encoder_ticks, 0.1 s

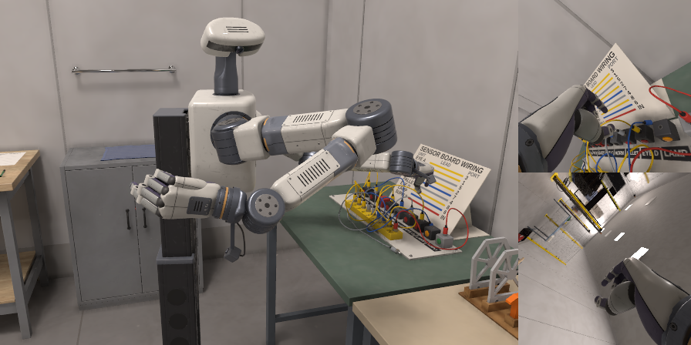R joints 104 26 103 125 -48 47 -135, -99 -524 453, -76 60 25, -60 -79 8, 12, tips 15 28 125, 15 66 125, 6 44 74, -10 40 66, -22 39 59. L joints 58 7 -55 62 -17 -89 65, 747 164 202, 24 44 -86, -78 -44 -45, 14, tips 15 -27 124, 15 -67 126, 7 -43 74, -10 -40 66, -21 -39 60. Torso joints 816. Base. Camera 58 -1311 710, 6 96 -29, 100 -7 0
3228,2344,3216,3466,1507,2588,510,12,15,28,125,15,66,125,6,44,74,-10,40,66,-22,39,59,2708,2122,1420,2755,1852,1033,2792,14,15,-27,124,15,-67,126,7,-43,74,-10,-40,66,-21,-39,60,816,0,0,2048

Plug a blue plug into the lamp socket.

3228,2344,3216,3467,1507,2588,510,12,15,28,125,15,66,125,6,44,74,-10,40,66,-21,39,59,2703,2108,1456,2738,1837,998,2869,14,15,-26,124,15,-67,125,7,-43,74,-10,-40,66,-21,-39,60,816,0,0,2048
